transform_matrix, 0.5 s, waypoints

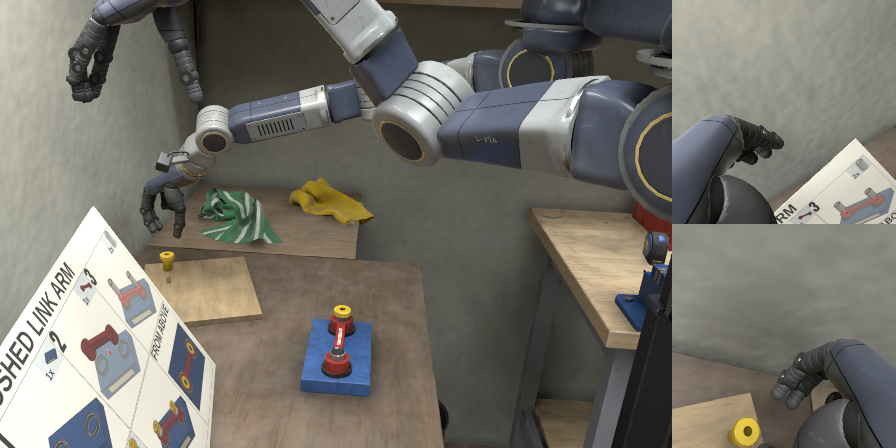R 697 -418 960, 1 -1 -100, 90 -44 1, 37, tips 16 20 125, 24 72 125, 6 73 125, -10 40 66, -22 39 59. L 586 -23 1293, 0 0 -100, -100 0 0, 96, tips 15 12 123, 21 -106 124, 4 -106 125, -13 -107 122, -28 -104 102. Base. Camera 355 652 1415, 1 -93 -37, -100 -3 4
right matrix: 0.438 0.899 0.010 0.697 0.899 -0.438 -0.010 -0.418 -0.005 0.014 -1.000 0.960; gripper: 0.037; thumb: 0.016 0.020 0.125; index: 0.024 0.072 0.125; middle: 0.006 0.073 0.125; ring: -0.010 0.040 0.066; little: -0.022 0.039 0.059
left matrix: -0.001 -1.000 -0.002 0.586 -1.000 0.001 0.003 -0.023 -0.003 0.002 -1.000 1.293; gripper: 0.096; thumb: 0.015 0.012 0.123; index: 0.021 -0.106 0.124; middle: 0.004 -0.106 0.125; ring: -0.013 -0.107 0.122; little: -0.028 -0.104 0.102
base: 0.000 0.000 0.000

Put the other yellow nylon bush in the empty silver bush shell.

right matrix: 0.431 0.903 0.000 0.698 0.903 -0.431 0.002 -0.414 0.002 -0.001 -1.000 0.908; thumb: 0.015 0.020 0.125; middle: 0.006 0.072 0.125
left matrix: -0.001 -1.000 -0.003 0.586 -1.000 0.001 0.003 -0.023 -0.003 0.003 -1.000 1.293
